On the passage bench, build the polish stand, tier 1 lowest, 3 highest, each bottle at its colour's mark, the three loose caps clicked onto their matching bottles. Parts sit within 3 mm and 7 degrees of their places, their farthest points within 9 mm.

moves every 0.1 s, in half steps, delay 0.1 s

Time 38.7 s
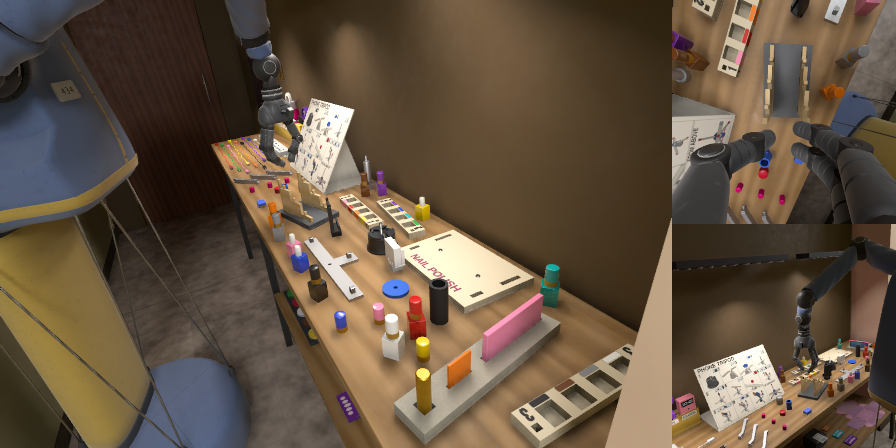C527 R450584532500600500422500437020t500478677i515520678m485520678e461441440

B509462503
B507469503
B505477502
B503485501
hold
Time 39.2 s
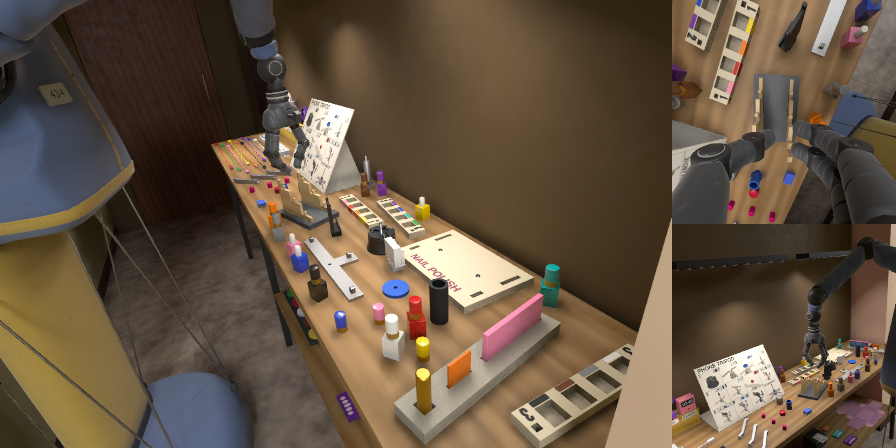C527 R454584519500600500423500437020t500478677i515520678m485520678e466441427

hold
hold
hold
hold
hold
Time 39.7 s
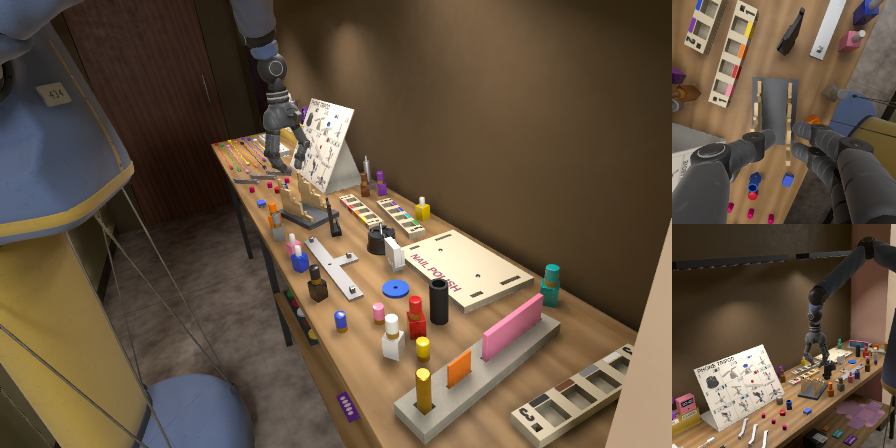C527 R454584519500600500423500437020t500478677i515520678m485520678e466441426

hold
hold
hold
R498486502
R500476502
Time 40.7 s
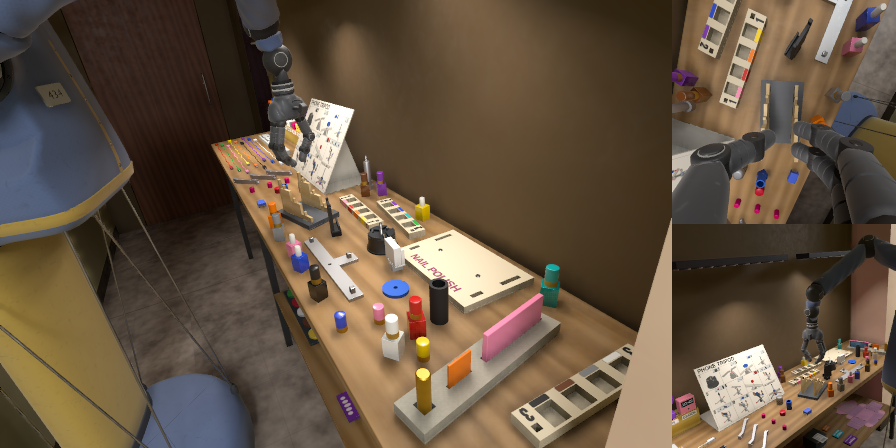C527 R461581523499600499423499437020t500478677i515520678m485520678e466443430

R535578524e513556536
R512570510e512552524
R502550502e510540512
R496524501
hold
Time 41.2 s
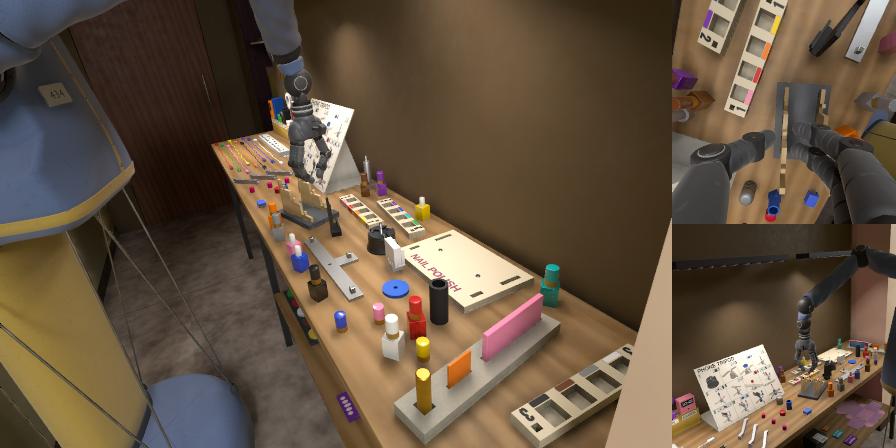C527 R468598527500600499423499436020t500478677i515520678m485520678e468452436

hold
hold
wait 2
R498500500
hold
R498498500
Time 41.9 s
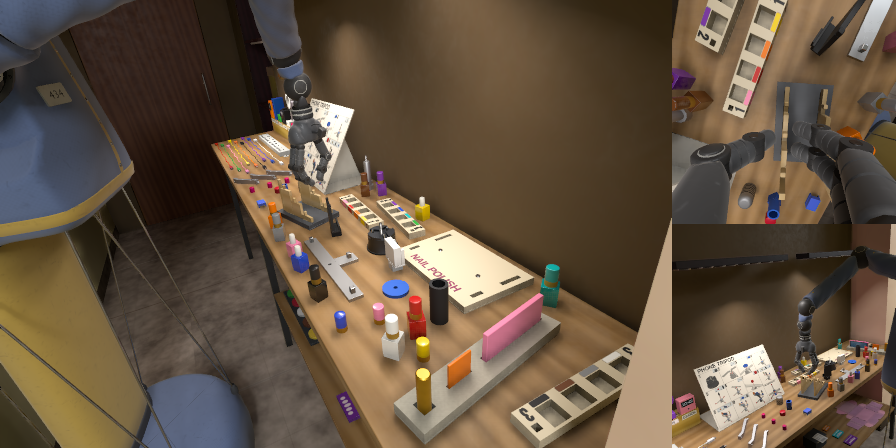C527 R468598527500600499423500436020t500478677i515520678m485520678e468453436

hold
R498498500
hold
R498508500
R496526499502500500500
R496544499
R498556500
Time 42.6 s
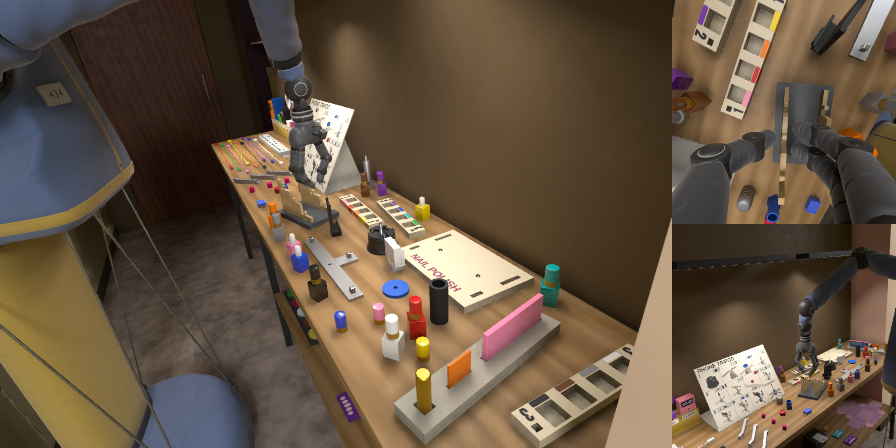C527 R468602527500600500423500436020t500478677i515520678m485520678e469457435

R498554502t500505500i500495500m500495500
R498542502
R498524500t500505500i500495500m500495500e501516508
Rt500505500i500495500m500495500e499506508
Rt500505500i500495500m500495500
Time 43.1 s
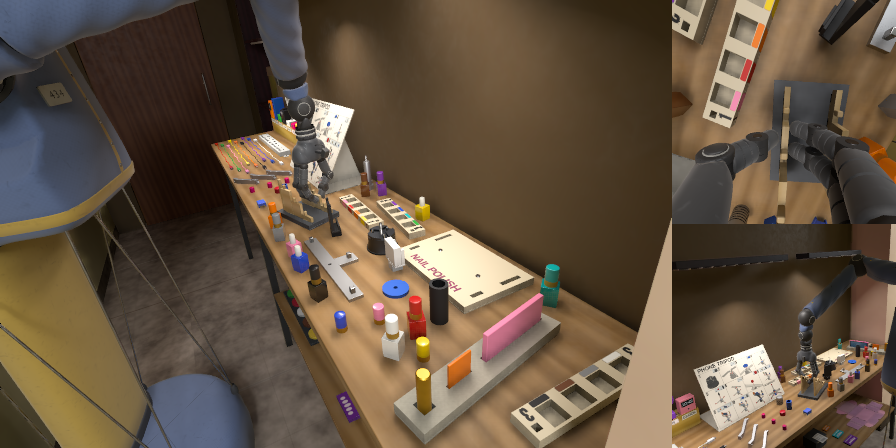C527 R468613527500600500423500436010t500483677i515515678m485515678e470463438

Rt500505500i500495500m500495500
Rt500501499i500499499m500499499
Rt500511495i500492496m500492496
Rt500521489i500484492m500484492
Rt500527485i500479490m500479490
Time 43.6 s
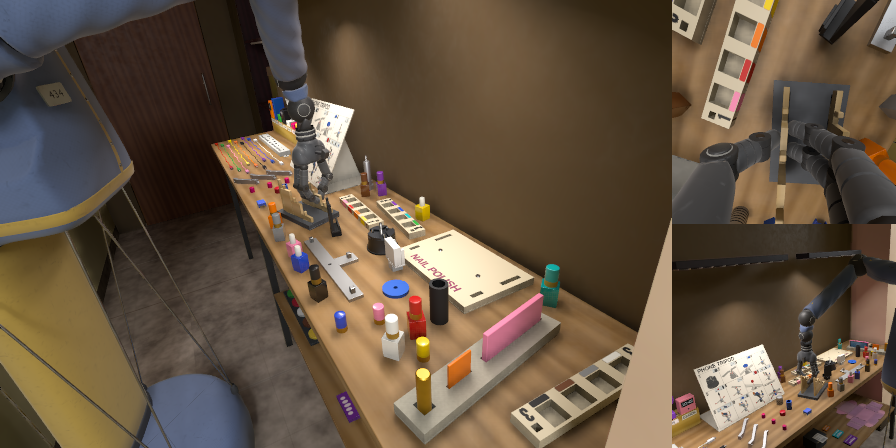C527 R468613527500600500423501436004t500486676i515512678m485512678e470463438

Rt500526486
R498488502
R498474502t500525487
R498452500500504500500
R500434498500510500500
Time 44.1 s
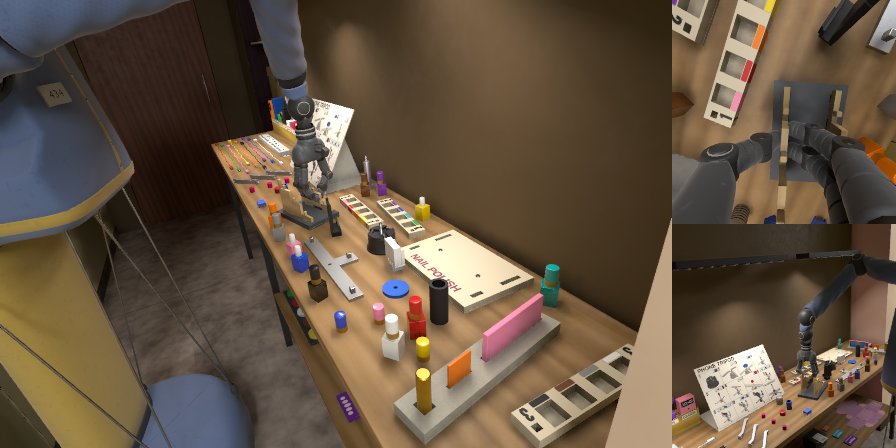C527 R468608527500600500422501437002t500488676i515512677m485512677e470460436

R510418488500518500500
R524402475500528500500
R544406453500540500500e496450432
R565424431500550500500e499464417
R580452414500556500500e504488410
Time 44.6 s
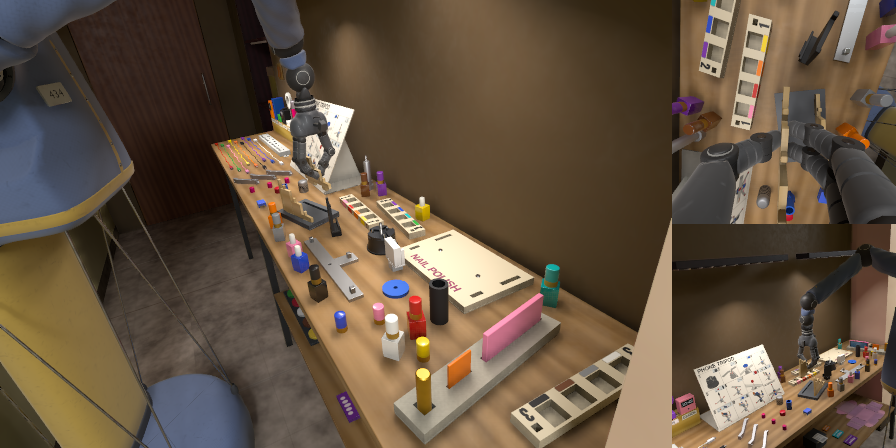C527 R475588519501600501410501457002t500488676i515512677m485512677e469447421

R587478407500562500500e508510409
R591492404500566500500e509522413
R591498404500568500500e508526417
R591498404500570500500e505526424
R589496405500572500500
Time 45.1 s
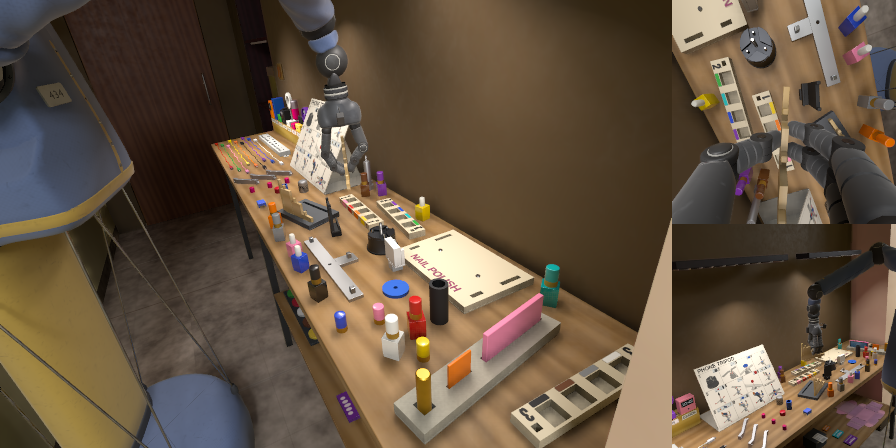C527 R501584492500600501402500520002t500488676i515512677m485512677e470451397

R591494404500570498500
R591496404498568498500
R591502406498566498500
R589508407500564498500e500530457
R581524416500556498500
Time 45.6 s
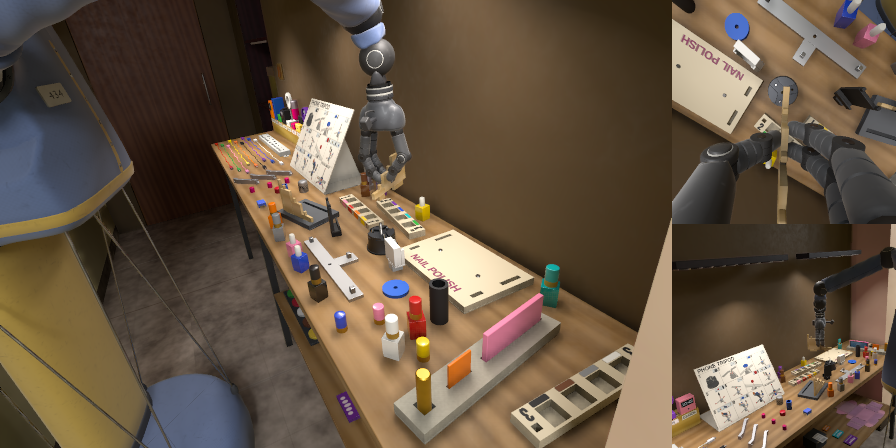C527 R525585467500600500431500573002t500488676i515512677m485512677e470458381

R565546429500546498500
R546568451500536498500
R529580470500528498500
R514574487500522498500
R502556498500514498500
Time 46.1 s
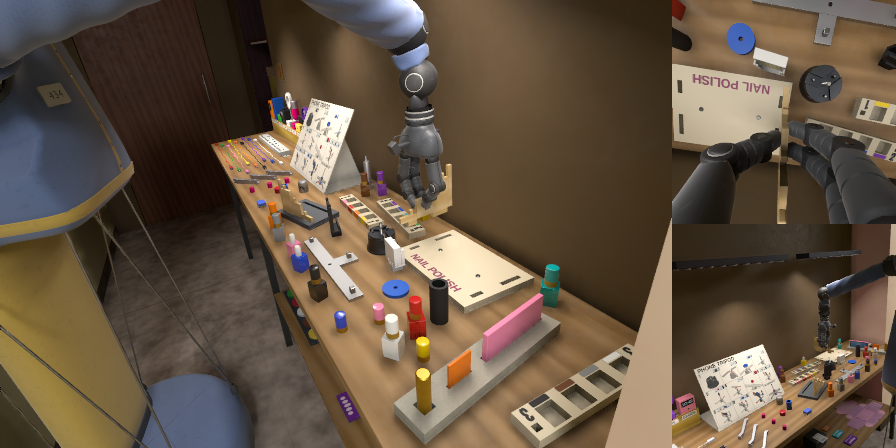C527 R537601454499600500457500590002t500488676i515512677m485512677e472472377

R498532502e506526511
R496512503500502498500
hold
R496496501500500498500
hold
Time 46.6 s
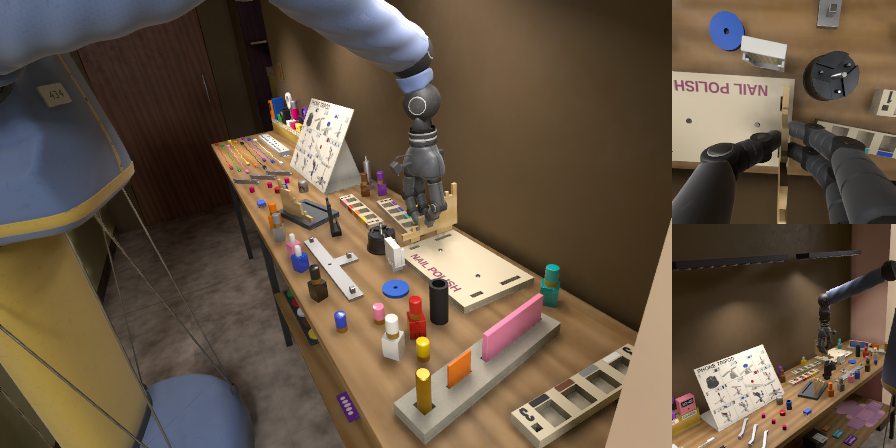C527 R537607454501600500461500592002t500488676i515512677m485512677e472475378

R498498502
R498500500502500500500
R495506495506500501500
R494510491507500503500
R497512492
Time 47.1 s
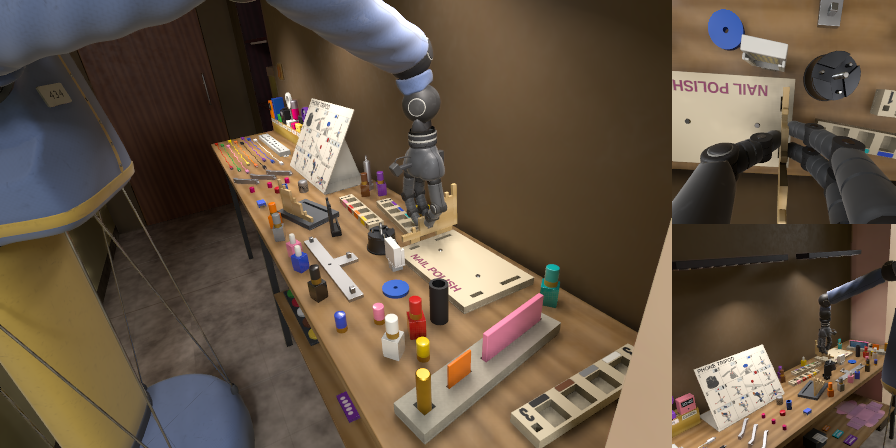C527 R537609453500600503461497592002t500488676i515512677m485512677e472476375

R498508498
hold
hold
hold
hold
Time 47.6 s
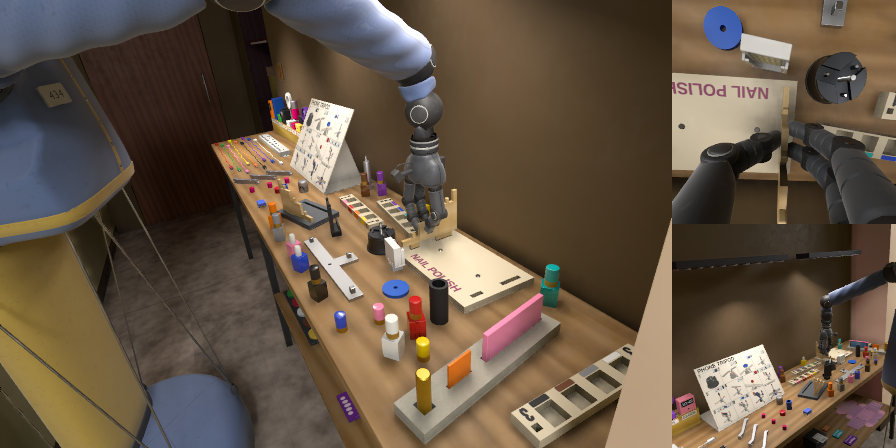C527 R537610452499600503461497592002t500488676i515512677m485512677e472477374

hold
R498498502
hold
R498496502502500500500
R498496502
hold
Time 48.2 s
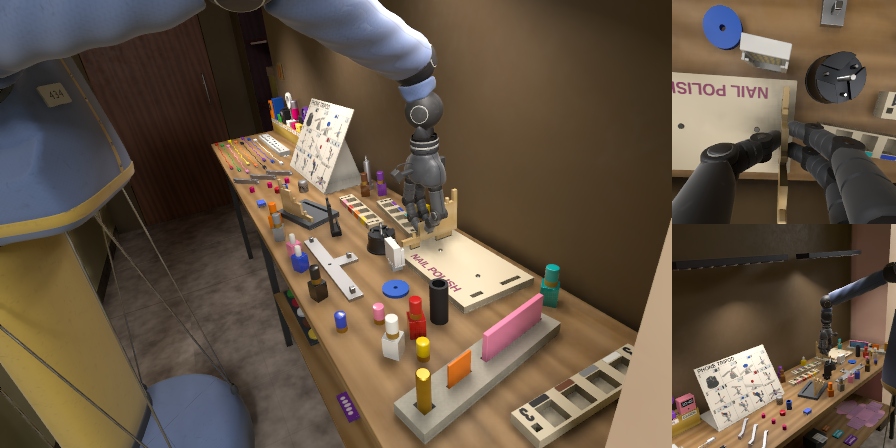C527 R537610453499600504461496592002t500488676i515512677m485512677e472478374

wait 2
R498500502
R498508502
R498516502498500500500
R498520502
R496524503
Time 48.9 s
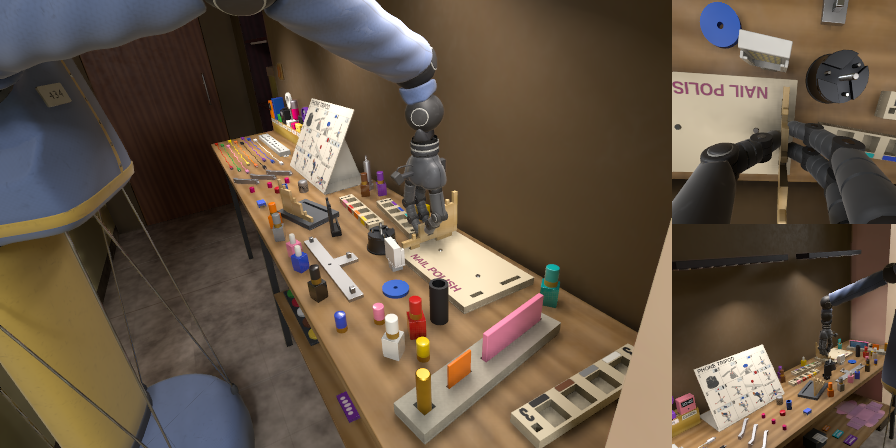C527 R537612453499600504461496592002t500488676i515512677m485512677e472479375

R498528500
R498530500
R498524500
hold
hold
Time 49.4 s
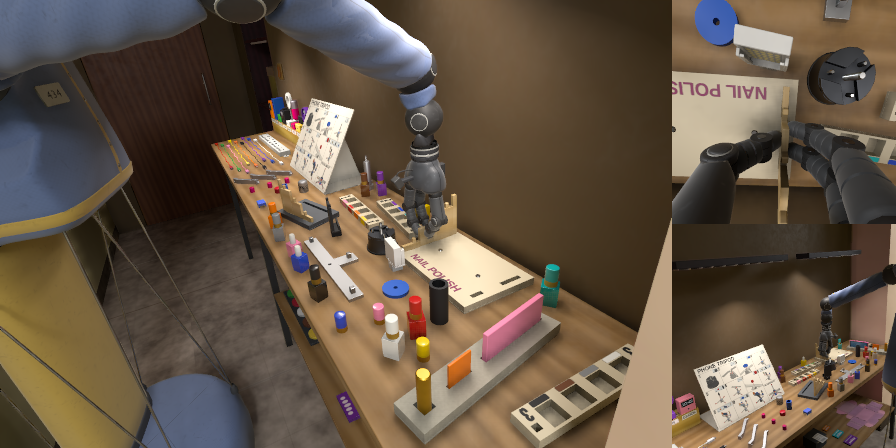C527 R537614453499600504461496592001t500488675i515512677m485512677e473481376

R498512500
R498502498t500519491i500485494m500485494
R498502498t500507497i500495498m500494498
R498502500t500499500i500501500m500501500
Rt500498500i500501500m500501500
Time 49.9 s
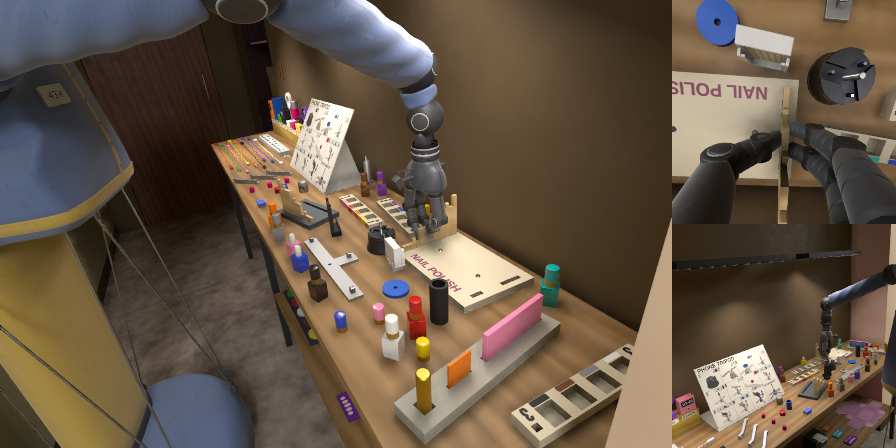C527 R537614453499600504461496592004t500487675i515513677m485513677e473481375

Rt500497500i500502500m500503500
Rt500496500i500503500m500503500
Rt500493500i500506500m500506500
hold
Rt500496501
